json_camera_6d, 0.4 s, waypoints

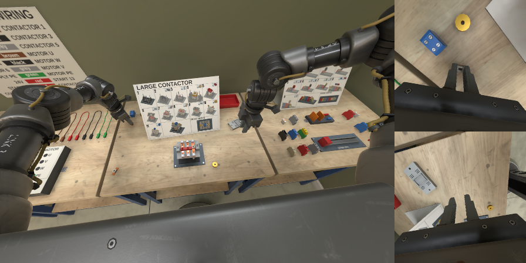R 218 -16 616, 0 58 82, 11 81 -57, 20. L -413 -60 809, 11 49 87, 66 62 -43, 14. Base. Head -7 55. Camera 647, 0 -57 -82
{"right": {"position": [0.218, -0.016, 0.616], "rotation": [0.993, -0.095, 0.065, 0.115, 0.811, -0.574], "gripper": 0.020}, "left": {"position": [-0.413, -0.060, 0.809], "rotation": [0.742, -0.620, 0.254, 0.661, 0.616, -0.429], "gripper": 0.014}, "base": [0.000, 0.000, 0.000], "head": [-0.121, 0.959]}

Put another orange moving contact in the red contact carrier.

{"right": {"position": [0.218, -0.016, 0.616], "rotation": [0.993, -0.095, 0.065, 0.115, 0.811, -0.574], "gripper": 0.020}, "left": {"position": [-0.413, -0.089, 0.768], "rotation": [0.742, -0.620, 0.254, 0.661, 0.616, -0.429], "gripper": 0.010}, "base": [0.000, 0.000, 0.000], "head": [-0.120, 0.958]}
